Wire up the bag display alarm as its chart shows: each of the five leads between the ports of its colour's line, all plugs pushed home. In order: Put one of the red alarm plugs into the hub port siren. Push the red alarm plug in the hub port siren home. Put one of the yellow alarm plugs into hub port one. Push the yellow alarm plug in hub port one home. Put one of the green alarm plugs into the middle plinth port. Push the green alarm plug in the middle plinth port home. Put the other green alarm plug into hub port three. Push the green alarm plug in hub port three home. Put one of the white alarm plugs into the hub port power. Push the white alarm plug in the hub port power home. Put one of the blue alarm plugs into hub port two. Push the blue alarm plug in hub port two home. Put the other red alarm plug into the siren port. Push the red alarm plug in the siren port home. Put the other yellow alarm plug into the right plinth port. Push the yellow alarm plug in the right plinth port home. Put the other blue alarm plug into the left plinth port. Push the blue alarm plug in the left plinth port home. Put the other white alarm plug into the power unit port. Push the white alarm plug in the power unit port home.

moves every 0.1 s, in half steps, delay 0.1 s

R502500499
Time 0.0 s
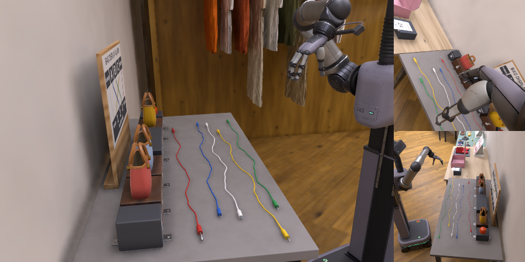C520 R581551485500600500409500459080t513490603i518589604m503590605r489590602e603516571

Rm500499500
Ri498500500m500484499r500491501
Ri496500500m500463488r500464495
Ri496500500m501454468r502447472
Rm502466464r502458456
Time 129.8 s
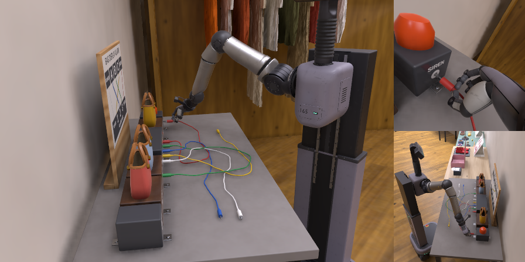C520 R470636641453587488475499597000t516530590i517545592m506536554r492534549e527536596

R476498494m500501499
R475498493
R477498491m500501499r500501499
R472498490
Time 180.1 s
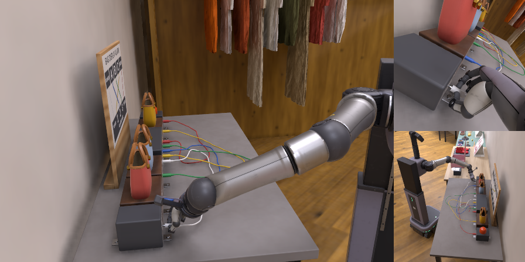C520 R478636428457590498497500600002t513528590i516547592m506538553r492536546e569573414

Rt503511495i502488493
Ri503488492
Rt504514493i503486491
R501498502t504516491i504484489
Rt504517491i504483488
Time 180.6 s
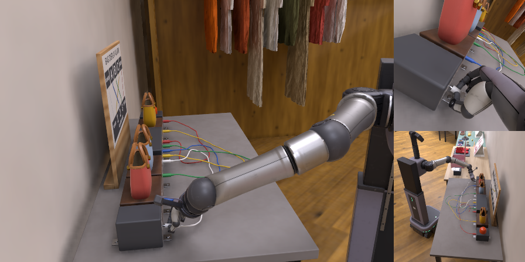C520 R478636428457590498497500600002t513528590i515547592m506538553r492536546e569573414

R498496501
R493498501
R489498499
R484498500
R486498499
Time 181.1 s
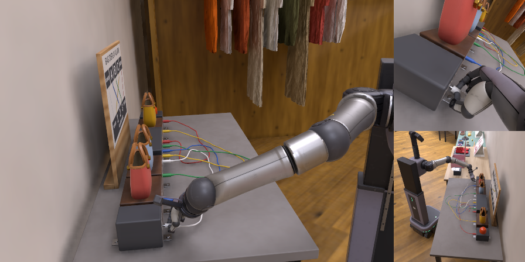C520 R478636428457590498497500600001t513529590i515547592m506538553r492536546e569573414

hold
hold
hold
R497498500
R501498502
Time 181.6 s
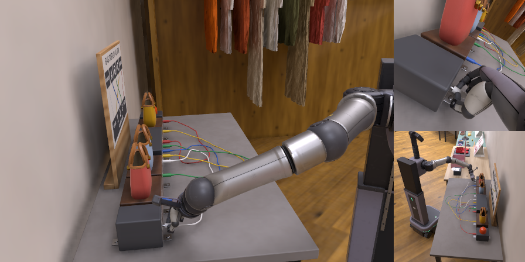C520 R477636428457590499497500600001t512529590i515547592m506538553r492536546e568574415

R498498501
R496498501
R490498498
R487498498
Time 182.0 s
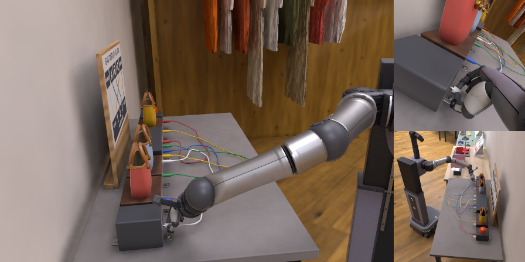C520 R477636428457590498497500600001t512529590i515547592m506538553r492536546e569573415

R485498497t507516491
R486498499
hold
hold
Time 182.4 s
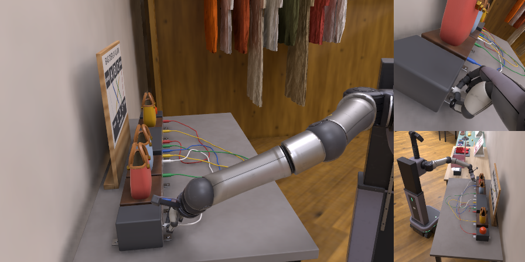C520 R477636428457590499497500600001t512529590i515547592m506538553r492536546e567574416

R490500501
hold
hold
R490500498
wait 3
R496498501t504509497i502491495
R502498499t500499500i500499500
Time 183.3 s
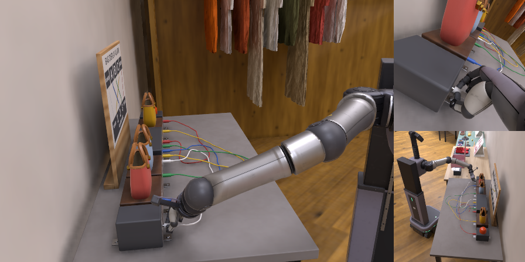C520 R477636428457590499497500600001t512529590i515547592m506538553r492536546e567574416

R507498499t500498500i500501500
R516500500t500497500i499503500
R535502501t500496500i499504500
R551502504t500494501i499507499m500499502r500499502
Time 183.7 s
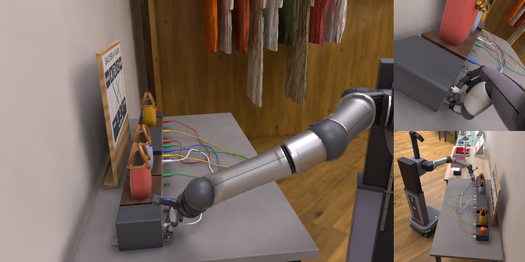C520 R478636428457590498497501600006t512525590i515550592m506538553r492536546e570573414

R546498505t501497500m500499505r500499504
Rt502500500r500499505
Ri500501500m500500505r500499505
R506500500t501503500i500496500m500499506r500499505
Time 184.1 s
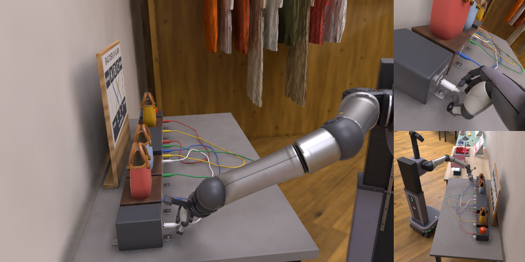C520 R483636429457590498497500600010t514523590i514556591m506537558r492535552e574570410

Rt501504500r500499504
Rt501504500i501495500
Ri500495500
Rt500502500i500495500
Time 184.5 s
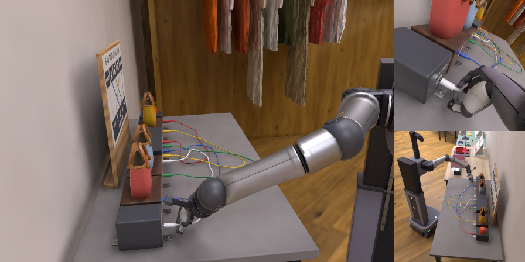C520 R484636428457590498497500600003t515527590i515550592m506536563r492534556e575570410

R501498502i501495500
Rt500502500i501495500
Rt500503500i500501500
Rt500504501
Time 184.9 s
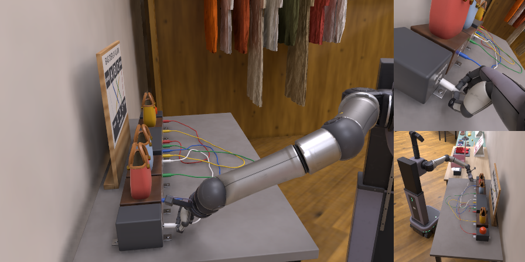C520 R484636429457590498497500600000t515529590i516546592m506536563r492534556e575571410

Rt500504500
Rt500502500
Rt500502498i500496498m500500499r500500499
Rt501506496i502492496m500500497r500500497
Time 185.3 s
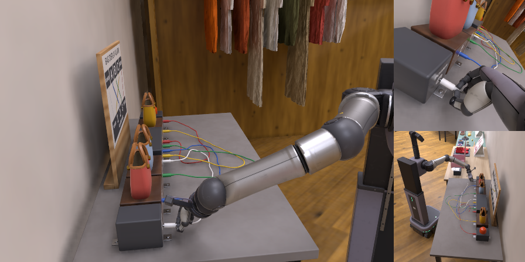C520 R484636429457590498497500600000t515532590i515548592m506536563r492534555e575571410

Rt501508495i502490495
Rm500500497r500500498
Ri501491495m500500497r500500498
Rt501509495r500500498
Rm500500497r500500498
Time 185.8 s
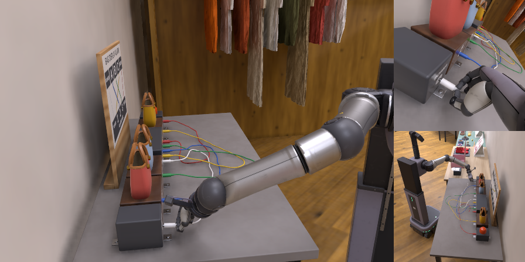C520 R484637429457590498497500600000t515532590i516546591m506536559r492534552e575571410

R501496502r500500498
R497494503
R492492499i502491495m500500498r500500498
R486492499
R482494497
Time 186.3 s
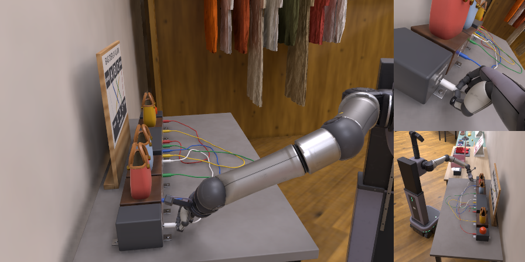C520 R483636429457590498497500600000t513533590i516546591m506536555r492534549e574571411

R478496496m500501499r500501499
R476498494
hold
R486500496
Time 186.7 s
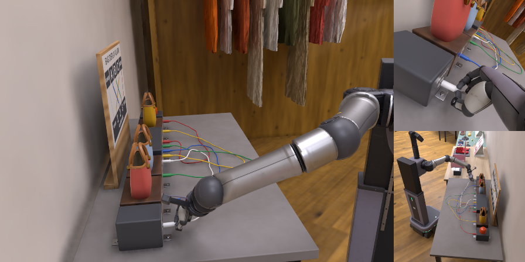C520 R482636429457590499498500600000t512533590i516546591m506537554r492535548e572572412

R496498498m500501499r500501499
R504498502
R507498502
hold
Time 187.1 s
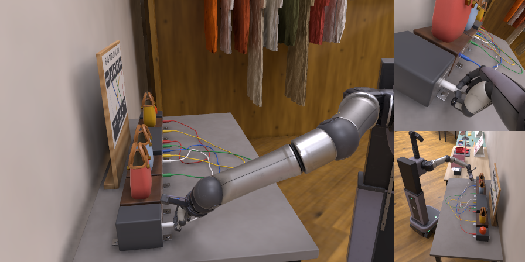C520 R482636429457590498497500600000t512533590i516546591m506538553r492536547e572571412

hold
Rt503508496i502492496
Rt502505498i501495498
Rt502504498i500496498
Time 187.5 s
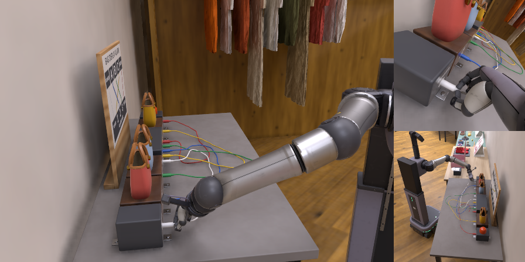C520 R482636429457590498497500600000t514532590i518546592m506538553r492536547e573571411

Ri499495497
Rt501501498i500499498m500499502r500500502
Rt501495500i499506500m500500505r500498505
Rt500490500i498511500m499499508r500498507
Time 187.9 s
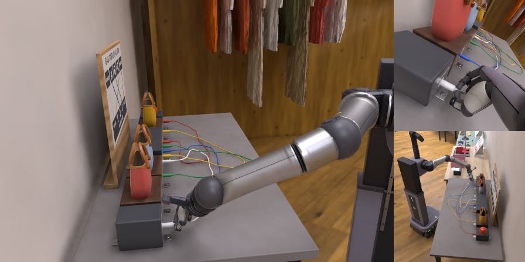C520 R482636429457590498497500600000t514531590i516547591m506537555r492535549e573570411

Rt500490501i498510500m499499507r500498506
Rt500494501i499506500r500500504
Rt500498500m500500502
hold
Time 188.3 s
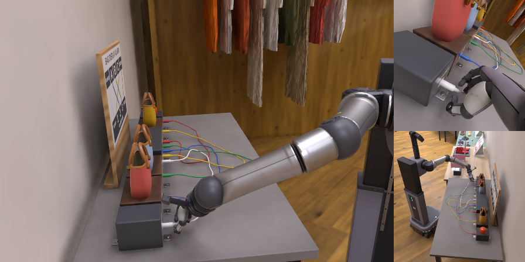C520 R482636429457590498497500600013t514522591i514557591m505537562r492534555e573570411

R504492502
R511474501
R524450500
R553420497
R583398495t499495500i499504500
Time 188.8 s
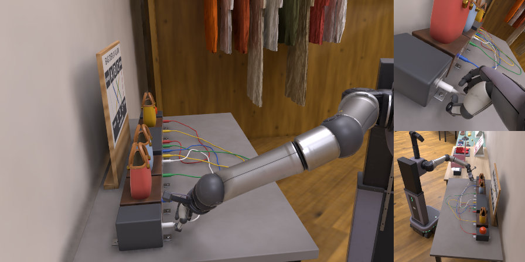C520 R484632429457590498497501600013t514522590i514558591m505537562r492534556e577566409

R611390491t498487502i498512501
R624392490t499485507i499520510
R618408490t499484510i499514510
R600428490i500507506
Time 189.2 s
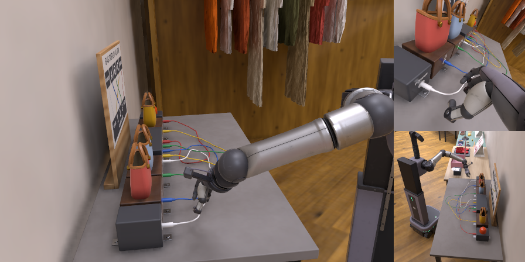C520 R500616427456590498496501600034t513508595i512574599m505537562r492534556e595552404

R567454495i500502502
R537476497
Ri500501500
hold
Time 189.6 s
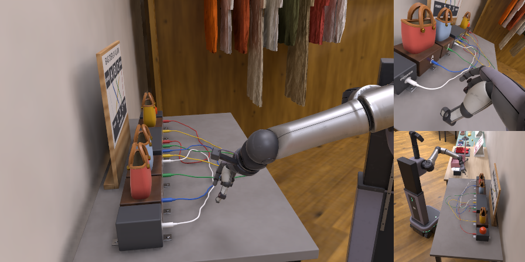C520 R510608426456590498497501600044t512500601i512578602m505537562r492534556e603548403

hold
hold
hold
R504498502
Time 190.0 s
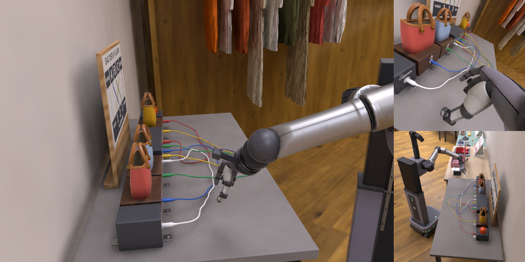C520 R510608426457590498497500600045t512500601i512578602m505537562r492534556e603548403

hold
hold
hold
hold
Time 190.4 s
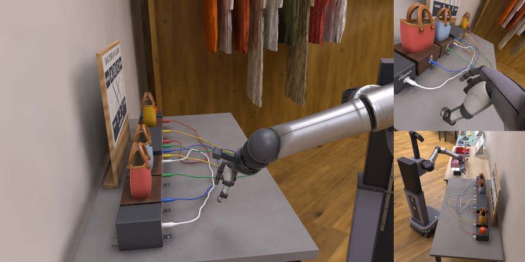C520 R510608426457590498497500600045t512500601i512578602m505537562r492534556e603548403

done
